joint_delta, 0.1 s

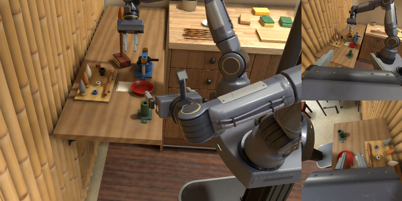R joints 35 24 7 74 19 86 71, 471 -347 198, 11 65 -75, 98 -20 -4, 30. L joints 17 9 7 97 49 85 72, 421 152 325, 5 -94 -33, -100 -5 -1, 110. Torso joints 501. Base. Camera 611 853 860, -16 -77 -61, -99 17 4

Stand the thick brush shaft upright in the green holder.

R461576482386429502527500 L500499500501501500500500 B500500500
